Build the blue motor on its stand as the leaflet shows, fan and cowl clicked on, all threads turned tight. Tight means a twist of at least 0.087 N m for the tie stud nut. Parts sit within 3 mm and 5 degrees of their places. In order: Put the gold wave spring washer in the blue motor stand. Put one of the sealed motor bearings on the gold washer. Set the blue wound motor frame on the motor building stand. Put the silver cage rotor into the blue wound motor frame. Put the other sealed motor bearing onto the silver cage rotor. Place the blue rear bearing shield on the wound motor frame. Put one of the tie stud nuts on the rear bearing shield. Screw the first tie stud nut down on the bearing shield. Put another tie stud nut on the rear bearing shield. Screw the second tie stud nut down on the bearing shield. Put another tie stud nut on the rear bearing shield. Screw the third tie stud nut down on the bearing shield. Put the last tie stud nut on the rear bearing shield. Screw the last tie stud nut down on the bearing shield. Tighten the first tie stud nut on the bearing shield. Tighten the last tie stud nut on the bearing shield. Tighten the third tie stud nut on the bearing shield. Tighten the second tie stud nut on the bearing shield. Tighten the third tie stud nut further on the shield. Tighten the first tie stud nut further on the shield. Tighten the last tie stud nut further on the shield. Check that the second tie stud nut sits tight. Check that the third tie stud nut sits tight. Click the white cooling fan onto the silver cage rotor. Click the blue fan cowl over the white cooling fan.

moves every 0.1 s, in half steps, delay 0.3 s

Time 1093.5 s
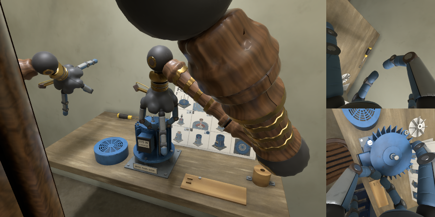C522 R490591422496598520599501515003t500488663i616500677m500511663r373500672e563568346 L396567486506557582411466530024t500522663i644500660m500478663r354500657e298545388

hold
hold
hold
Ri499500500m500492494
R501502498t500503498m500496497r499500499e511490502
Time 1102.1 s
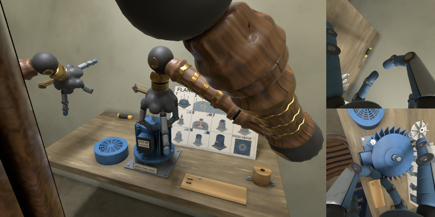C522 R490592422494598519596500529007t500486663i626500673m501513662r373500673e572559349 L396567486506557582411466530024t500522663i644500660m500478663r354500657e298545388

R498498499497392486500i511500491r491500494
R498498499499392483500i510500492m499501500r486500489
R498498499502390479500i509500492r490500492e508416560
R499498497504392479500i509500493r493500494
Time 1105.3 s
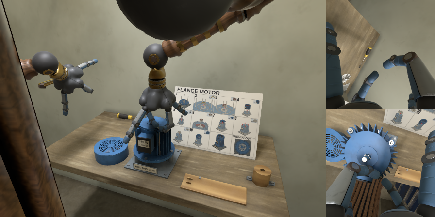C522 R490591422501600509563507423011t500485663i644500659m500515663r354500658e575469387 L396567486506557582411466530024t500522663i644500660m500478663r354500657e298545388

Rt500503497i500500499m500494495r502500502
Ri499500500r504500503
Rt500505497i499500501m500493496r505500504
Rr504500503
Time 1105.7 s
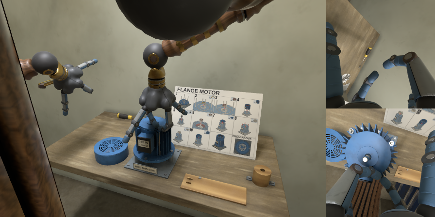C522 R490591422501600509563507422004t500489664i644500659m500512664r354500658e575469387 L396567486506557582411466530024t500522663i644500660m500478663r354500657e298545388

R502500497499508502500r502500502
R502502497498518503500r502500502
R501502498497524505500
R502502497497524505500
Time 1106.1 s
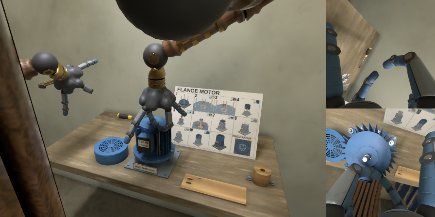C522 R490591422501600509563507422003t500489663i641500662m500511663r359500661e575469387 L396567486506557582411466530024t500522663i644500660m500478663r354500657e298545388

R502502497499524504500
R502502497499524504500
R502504497498524503500
R501504498497524505500t500506496i499500501m499492495r501500501
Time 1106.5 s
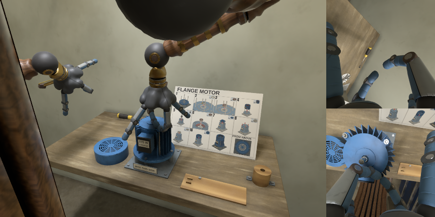C522 R490591422499600507550507414003t500489664i642500661m501511664r361500663e577471386 L396567486506557582411466530024t500522663i644500660m500478663r354500657e298545388

R502504497498524506500e506508494
R502504497499524504500m499491494r502500501
R502504497499522504500
R502504497499522504500t500507495i499500501m499490493r501500501
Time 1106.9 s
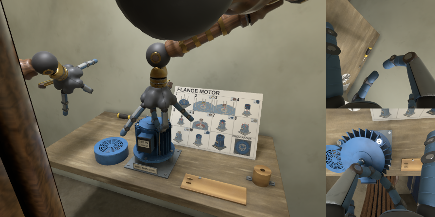C522 R490591422497600506534507406003t500489664i642500661m501511664r361500663e579474384 L396567486506557582411466530024t500522663i644500660m500478663r354500657e298545388

R502504497499524504500t500508494m499489492r501500501
R502504497498524506500
R502504497498524506500t500509494i498500501m499487491
R502504497499524504500t500509493m499487490r502500501
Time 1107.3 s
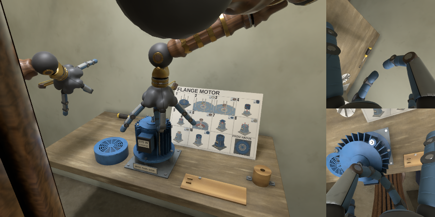C522 R490591422495600506517507402003t500489664i642500662m500511664r363500664e581475383 L396567486506557582411466530024t500522663i644500660m500478663r354500657e298545388

R502504497499524504500t500510493i499500501m499486489r502500501
R502506497499524504500t500510492i495500504m499485488r502500501
R502506497499524504500
R502506497499524504500t500511491i498500501m500484487r501500501
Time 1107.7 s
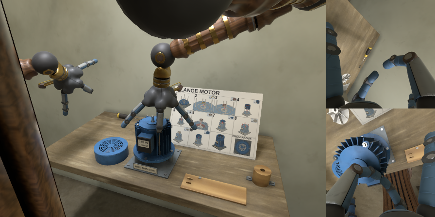C522 R490591422492599507499507400003t500489663i639500664m500511664r365500666e583478380 L396567486506557582411466530024t500522663i644500660m500478663r354500657e298545388

R502506497499524504500i499500500m500483486r502500501
R502504497499522504500t500512491i499500501m500482486e504514493
R502504497499522504500i496500503m500481485r502500501
R502504497499524504500t500513490m500481484r501500501
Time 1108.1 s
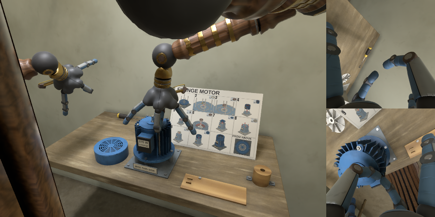C522 R490591422490599508481506402003t500489663i635500667m500511663r367500667e585481378 L396567486506557582411466530024t500522663i644500660m500478663r354500657e298545388

R502506497502524504500i499500500m500480483r501500501
R502506497502524504500t500514489i499500500m500479483r502500501
R502506497499524504500i498500501m500479482r502500501
R502506497499524504500t500515488i497500502m500478481r502500501
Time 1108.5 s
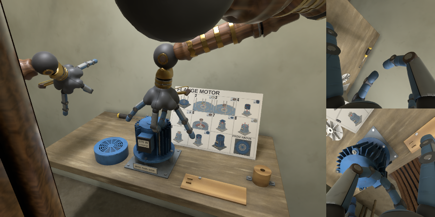C522 R490591422489599510465505407003t500489663i632500669m500511664r369500668e587483376 L396567486506557582411466530024t500522663i644500660m500478663r354500657e298545388

R502506497501524503500e503514495
R502506497501524503500t500515487i497500502m500476479r502500501
R502506497501524503500
R502506497501524503500t500516486i498500501m500475478r502500502
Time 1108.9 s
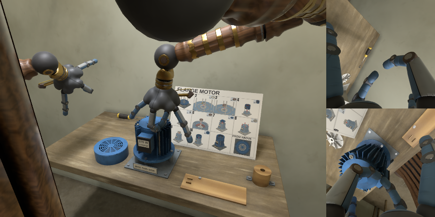C522 R490591422488598513449505414003t500489663i630500669m500512664r371500670e588487374 L396567486506557582411466530024t500522663i644500660m500478663r354500657e298545388

R501506498499524504500
R502506497499524504500t500517486i498500501m500474477r502500501
R502506497501524503500
R502506497499522502500t500518485i498500501m500473475r502500501
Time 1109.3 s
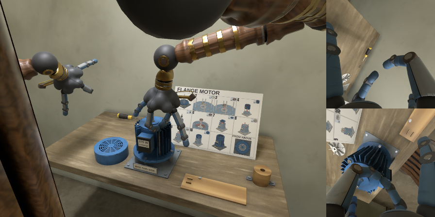C522 R490591422488598515435504425003t500489663i627500671m500512664r373500671e589489373 L396567486506557582411466530024t500522663i644500660m500478663r354500657e298545388

R501506498500514500500
Rt500519483i498500501m500472473r502500501
hold
Ri498500501m500470472r502500501
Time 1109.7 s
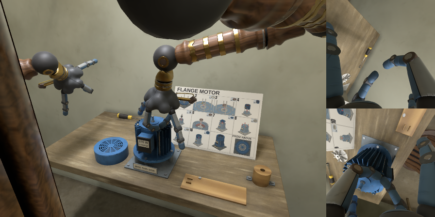C522 R490591422489598517423502437003t500489663i626500672m500512664r375500672e590493371 L396567486506557582411466530024t500522663i644500660m500478663r354500657e298545388

Rt500520482i498500501m500470471r502500501
hold
Rt500521481i497500501m500469469r502500501
hold
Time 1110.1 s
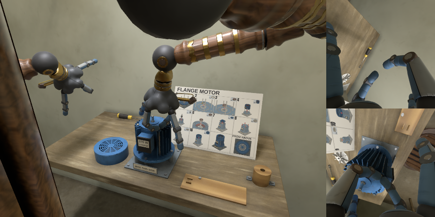C522 R490591422490598517421503438003t500489663i624500673m500512664r377500673e590493372 L396567486506557582411466530024t500522663i644500660m500478663r354500657e298545388

Rt500522480i498500501m500468467r502500501
R501506498499506502500
R502506497501518503500t500522479i498500501m500467466r502500501
R502506497501530503500t500523479m500466465r502500501e498518499
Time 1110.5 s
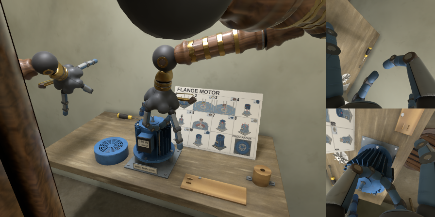C522 R490591422490598517421503438003t500489663i621500674m500512664r379500674e590493372 L396567486506557582411466530024t500522663i644500660m500478663r354500657e298545388

R499506497501534503500
R499506497499528502500t500523478i498500501m500465463r502500501
R501506498499516502500t500524477m499465462r503500501
hold
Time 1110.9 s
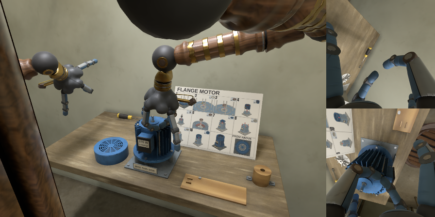C522 R490591422491598519415502448003t500489663i619500675m500512664r381500675e590495371 L396567486506557582411466530024t500522663i644500660m500478663r354500657e298545388

Ri498500501r502500501
hold
hold
hold
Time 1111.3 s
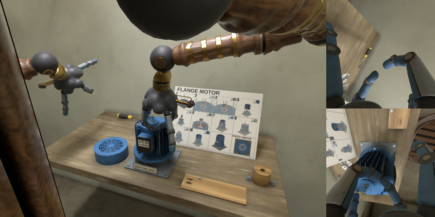C522 R490591422492598519409501459003t500489663i618500676m500512664r384500676e589497371 L396567486506557582411466530024t500522663i644500660m500478663r354500657e298545388

hold
hold
R501506498501514503500
R501506498501528503500
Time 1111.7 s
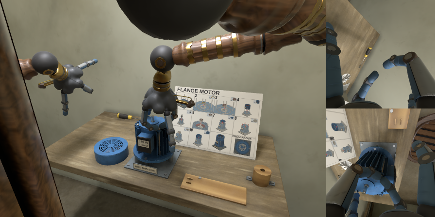C522 R490591422492598519409501459003t500489663i616500676m500512664r384500677e589497371 L396567486506557582411466530024t500522663i644500660m500478663r354500657e298545388

R499506497499532502500
R499506497499530502500
R501506498499520502500
hold
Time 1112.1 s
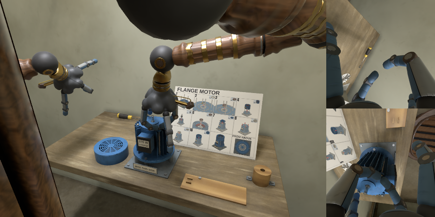C522 R490591422493598520405500468003t500489663i616500676m500512664r384500677e589499371 L396567486506557582411466530024t500522663i644500660m500478663r354500657e298545388

hold
hold
R501506498
hold
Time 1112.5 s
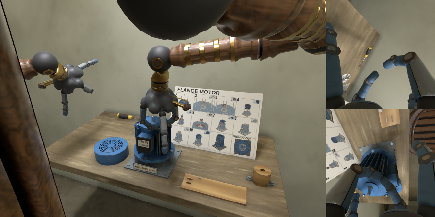C522 R490591422495598520402499482003t500489663i616500676m500512664r384500677e589502371 L396567486506557582411466530024t500522663i644500660m500478663r354500657e298545388

hold
hold
R501506498499514502500
R501506498498528503500
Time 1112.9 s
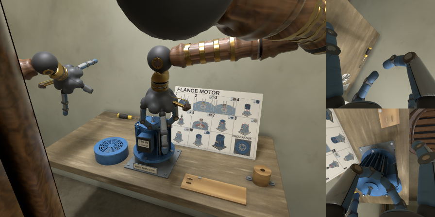C522 R490591422495598520402499482003t500489663i616500676m500512664r384500677e589502371 L396567486506557582411466530024t500522663i644500660m500478663r354500657e298545388

R501506498498534503500
R501506498499532502500e491518506
R501506498499520502500
hold
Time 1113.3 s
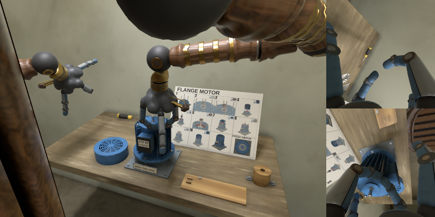C522 R490591422496598520400498492003t500489663i616500676m500512664r384500677e588504371 L396567486506557582411466530024t500522663i644500660m500478663r354500657e298545388

hold
hold
hold
hold
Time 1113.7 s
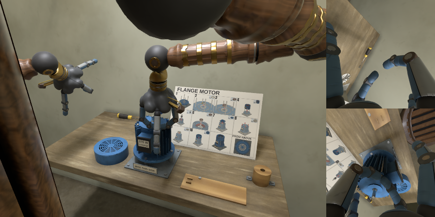C522 R490591422498598519400497506003t500489663i616500676m501512664r384500677e587506372 L396567486506557582411466530024t500522663i644500660m500478663r354500657e298545388

hold
hold
R501506498497516501500
R501506498497528501500
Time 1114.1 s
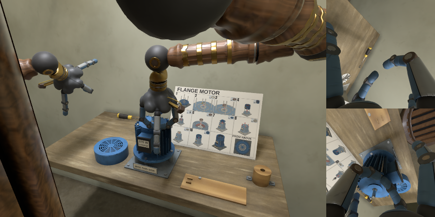C522 R490591422498598519400497506003t500489663i616500676m501512664r384500677e587506372 L396567486506557582411466530024t500522663i644500660m500478663r354500657e298545388

R501506498498532503500
R501506498498532503500
R501506498499520502500
R501506498499508502500
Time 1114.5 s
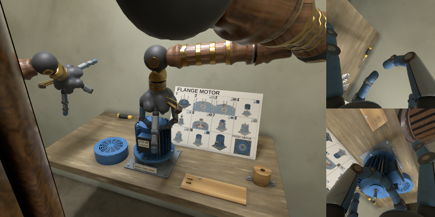C522 R490591422500598518401497516003t500489663i616500676m500512664r384500677e587508372 L396567486506557582411466530024t500522663i644500660m500478663r354500657e298545388

hold
hold
hold
hold
